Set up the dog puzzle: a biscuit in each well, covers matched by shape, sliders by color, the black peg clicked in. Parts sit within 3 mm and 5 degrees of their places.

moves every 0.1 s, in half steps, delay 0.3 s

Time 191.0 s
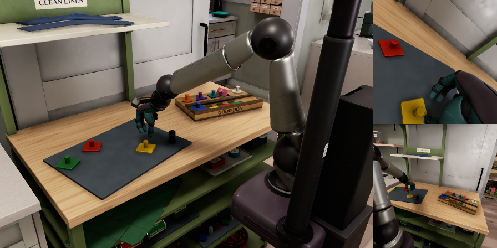C527 R470636504498600503439496579029t515525624i524569626m506569625r490540566l479539560e556539444

hold
R503512497
R504524499
R504536499
R504536499
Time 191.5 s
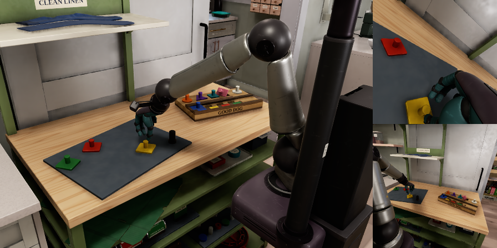C527 R470638503498600503439496579029t515525624i524569626m506569625r490540566l479539560e555539444

R504532499
R504524499t500506500i500494500m500495500
R502516499m500490500
Rt500506500i500494500m500495500
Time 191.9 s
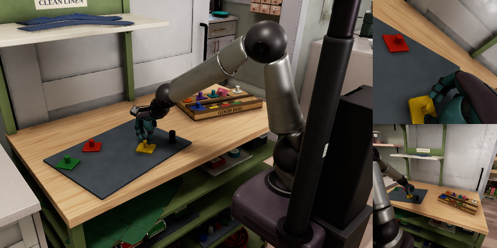C527 R470641503498600503439496579029t515525624i524569626m506569625r490540566l479539560e552540443

Rt500505500i500494500m500495500
Rt500500499i500499500m500499500
Rt501509497i499495498m500494498r500500499l500500499
Rt502519494i498491497m500490496r500500497l501500497
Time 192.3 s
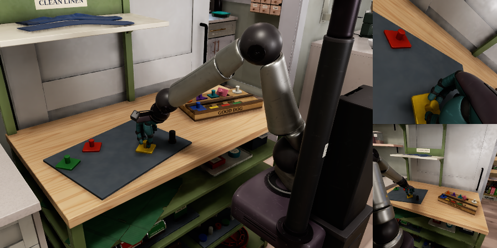C527 R470645503498600503439496579018t515530624i524564626m506562625r490540566l479539560e550541443

Rt503524491i498488496m499488495
Rt502524490i498488495m499488494r500500497l501501497
Rt502521492i498488496m499488495r500500497l501501497
Rt501519493i498490496m500490495
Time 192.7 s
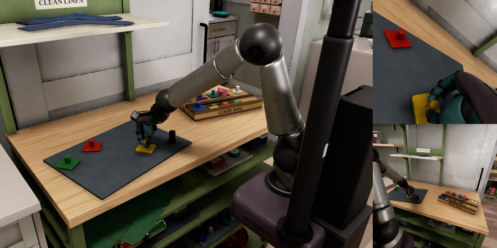C527 R470646503498600503439496579010t515534623i523559625m506559625r490540565l478539559e550541443

Rt501517494i498491497m500490496r500500497l500500498
Rt501515495i499492498m500492497l500500498
R504498501t501513496i499494498m500493497r500501497l500500498
Rt500511496m500494497l500501498
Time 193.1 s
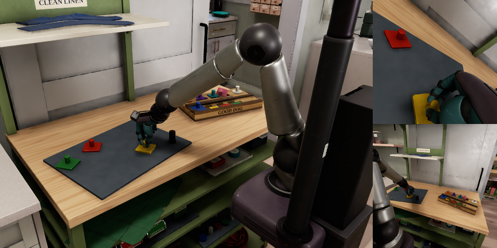C527 R470646503498600503439496579007t515536624i523558625m506558625r491540561l479540554e550541443

Rt500509497i499496498m500495498r499501498
Rt500507498i499497499m500496499r499501499
Rm500496498l500501499
Rt500509498i499496499m500495498r500502499
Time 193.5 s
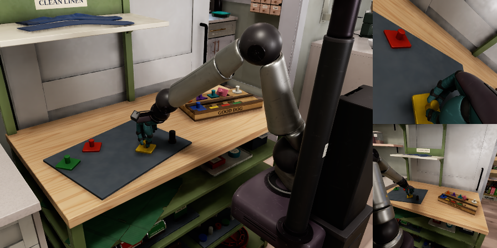C527 R470646503498600503439496579008t515535624i523558625m506558625r491541557l479540552e550541443

Rt500509497
hold
R502490499t500507498m500496498
R504474501i500497499
R506448507500498500500t500508498i500496499
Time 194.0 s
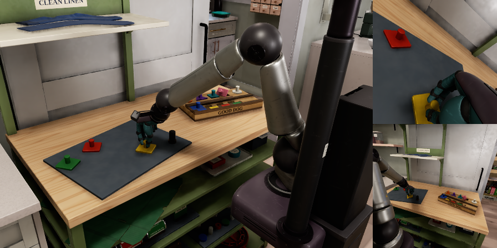C527 R470646503498600503439496579009t515535624i523559625m506559625r490543556l478542551e550541443

R513420515500494500500
R527406534500490500500
R547406561500486500500
R565424587500484500500t500506498i499497499
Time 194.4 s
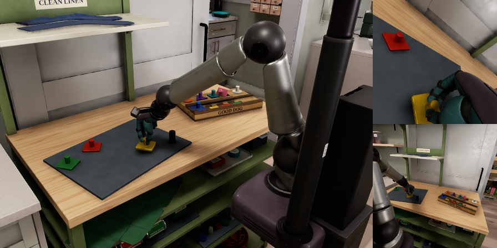C527 R470643503498600503439496579009t515535624i524559625m506559625r490543556l478542551e552540443

R577450607500482500500i499498499
R586474617500480500500t500505498m500497499r500500501l500500501
R589488620500480500500t500506498
R594496621500480500500t500509497i499496498m500495498
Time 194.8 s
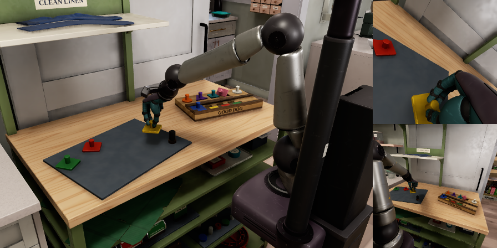C527 R477628513498600502433497574009t515535624i524559625m506559625r490543556l478542551e564536449

R596496622501480502500t500511496i499495498m499494497r500500499
R598498621502480501500t500512496i499494498m499493497l500500499
R599498619502480501500t501514495i499493498m500492496
R603498616502480499500t501516494i499492497m500491496
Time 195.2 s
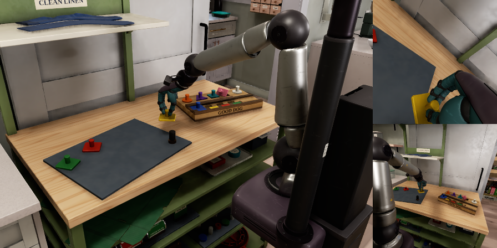C527 R491626531498600501426497567009t515535624i524559625m506559625r490543557l478542552e569536456

R604498613500480500500
R608498612500480500500t501516495i498493498
R609498610501478502500
R612498607502478501500
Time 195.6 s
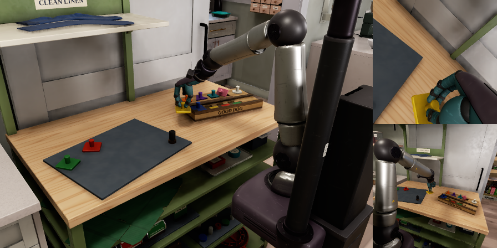C527 R504626547497600502420497560008t515535623i524558625m506559625r490543556l478542551e571537465

R613498602502480501500t501514496i499493498m500492497e509528581
R615498600502480499500t501511496i499494498m500494497
R616498597500480500500t500509497i499496499m500494498
R619498594500480500500t500507498i499497499m500495498
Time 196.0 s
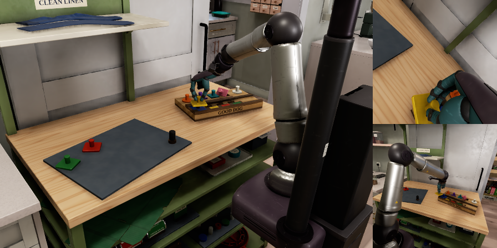C527 R520626565497600501414497551008t515536624i523558625m506559625r490543556l478542551e572539476

R621500594500480500500t500506498m500496498
R624500591500480500500t500505498
R624500589500480500500i500498499l501500501
R625502586500482500500t500507498r499500501
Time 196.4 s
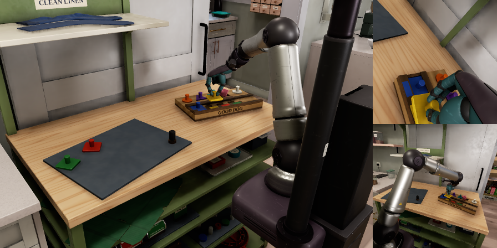C527 R538626580497600501409497541009t515535624i524559625m506559625r490543556l478542551e574545489

R625504584500482500500t501510497i499496499m499495498
R619512578500484500500t501514496i499494498m499493497
R608524569500488500500r500501499l500500499
R584536553500492500500m500492497
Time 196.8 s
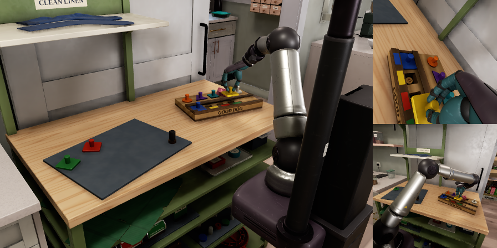C527 R559626596497600501405497530009t515535624i524559625m507559625r490543557l478542552e581554504

R553544532t501512496m500493497
R525538516502498499500t501511496i498495498
R509524504t501510497i499496499m500494498
R502510499t501509498
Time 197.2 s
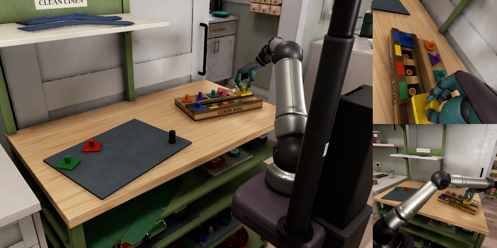C527 R576630607496600500403497523008t515536624i524558625m506559625r490543556l478542551e590567517

hold
Rt500508498m500495498
Rt500506498i499497499m500496498
Rt500504498i499498499m500497498r500499501l501500501
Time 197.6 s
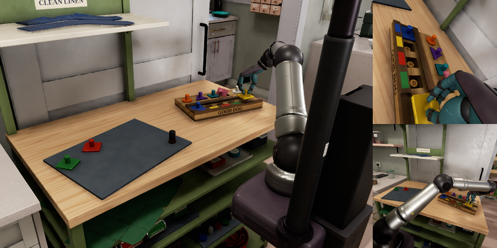C527 R578634609497600501403497523009t515535624i524558625m506559626r490543556l478542551e592571520

Rt500503499i499499500m500498499r500499502l501499502
Rt500503499r500499503l501499503
R496496495t500507498i499497499m500496498
Rt500509498m500495498r500500499l500501500
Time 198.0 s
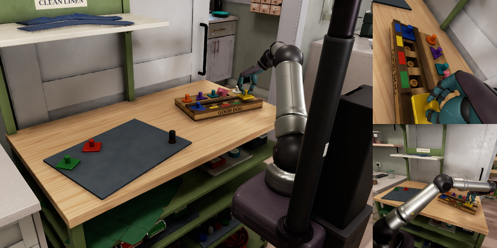C527 R578634609497600501403497523009t515534624i524558625m506559625r490543557l478542551e592571520

Rt500508498l500501498
Rr500501498
hold
Rt500506498m499496498
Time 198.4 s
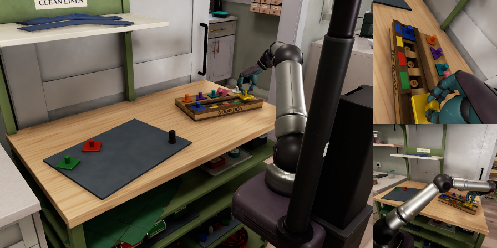C527 R577634609497600501403497523009t515535624i524559625m507559625r490542558l478541553e592571520

hold
Ri500498499
R499504496501502502500t500507498i500497499
R499510496502504501500t500509497i499496498m500495498e491494496
R499516496t500510497i499495499
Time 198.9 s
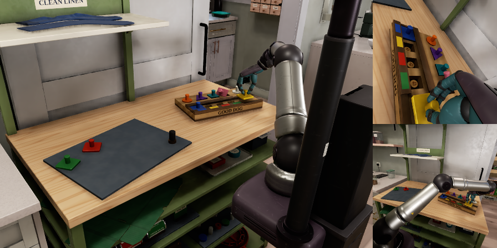C527 R577634608497600501403497523009t515535624i523559625m506559625r490543557l478542552e592571520

R499516496t501511497m500494498r500500499
R501518498t501512496i499495498
R501520498t501511496i499495498l500500499
R501516498t500508498i499496499m500495498
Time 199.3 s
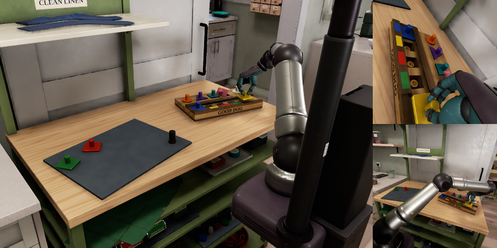C527 R577636608496600501403496524009t515535624i524559625m506559625r490543557l478542552e591570519

hold
hold
Rt500507498i499497499m500496498
Rt500505498i499498499m500497498l501500501
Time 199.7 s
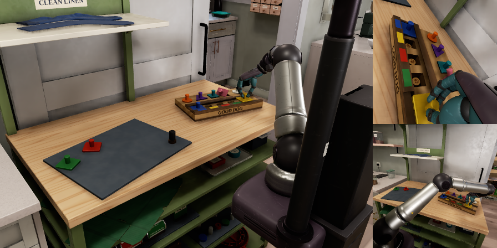C527 R577639608496600502403496525008t515535624i524559625m506559625r490543556l478542551e591570520

Rt500503499i500499499m501498499r500500501
R499498496r500499503l501499502
R490498493t500507498i500497499m500496499l500499502
R477498486t500511497i499495499m499494498r500500501l500500501
R458498477r500501498l500501499
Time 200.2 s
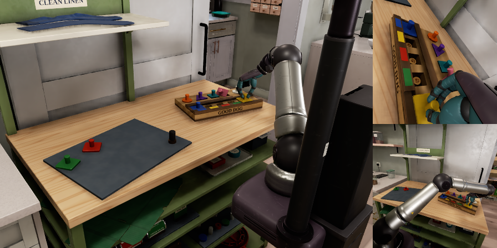C527 R577639608496600502403496525009t515534624i523559625m506559625r490543556l478542551e591571520

R439498468
R419498457t500509497i499497499m500495498
R404498451t500507498i499498499m501496498l500500499
R394498443t500505498m501497498
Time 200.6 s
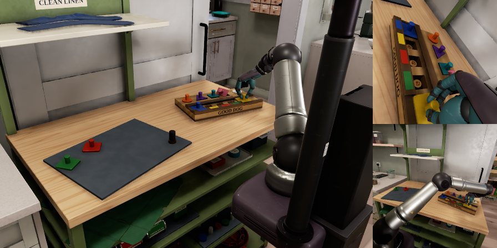C527 R575639607496600502403496525008t515535624i524558625m506558625r490543558l478541553e590569519

R390498443m500497499r500500501l501500501
R389498441r500499501
R391498442t501509497i499497499m500495498
R403498447t501512496i499495498m500494497r499500499
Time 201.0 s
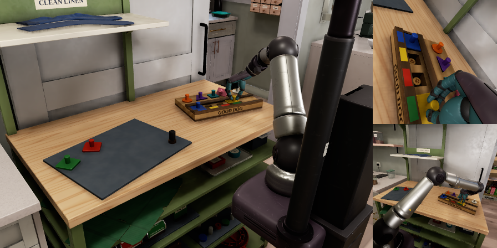C527 R561639601496600502403496525009t515535624i524559625m506559625r490543557l478541551e584562513

R416498454t501513496m500493497l500500499e463476467
R435498463t501513496i499494498
R450498473t501511497i499495499m500494498
R470498484t500504499i500498500m500498499
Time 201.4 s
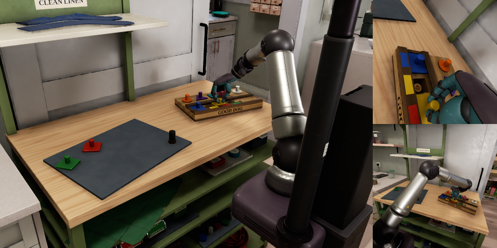C527 R544639592496600502403496525009t515535624i523558625m506558625r490542557l479542552e577556506

R485498490t500499500i500501500m500501500l500500501
Rt500497500i500503500m500503500
hold
hold
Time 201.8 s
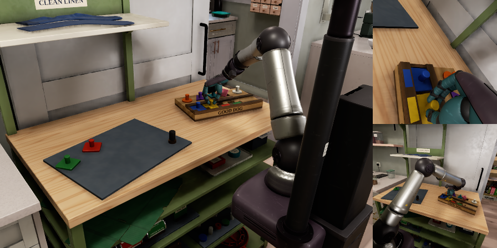C527 R535639587496600502403496525009t515535624i524558625m507559625r490542557l478541551e573553503

R499498498i500502500m500502500r500500502l501500501
Rt500499500m500502500l500500502
Ri500502500r501498506l501498503
Rt500498500r500499504l500499503
